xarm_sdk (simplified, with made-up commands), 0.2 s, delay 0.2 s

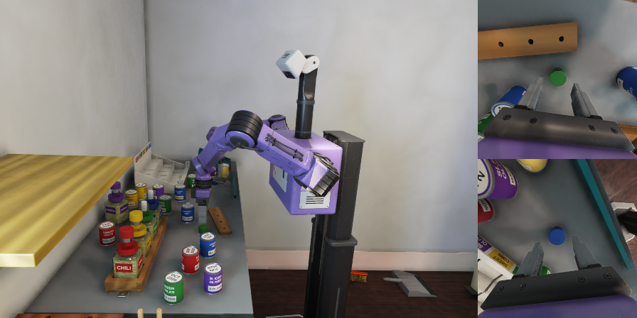R 337 -555 63, 0 1 -100, -85 52 0, 57. L 420 -2 65, 0 0 -100, 13 99 0, 56. Base. Camera 476 1222 627, -15 -95 -26, -99 14 4
right.set_servo_cartesian([337.5, -554.9, 62.7, 179.8, 0.3, -121.2])
right.set_gripper_position(518)
left.set_servo_cartesian([420.3, -1.7, 64.8, 179.9, 0.1, 172.6])
left.set_gripper_position(511)
base.move(0.0, 0.0, 0.0)

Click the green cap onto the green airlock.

right.set_servo_cartesian([336.7, -555.4, 58.6, 179.8, 0.3, -121.4])
left.set_servo_cartesian([420.2, -2.3, 60.3, 180.1, 0.2, 172.6])
base.move(-0.1, 0.0, 0.0)
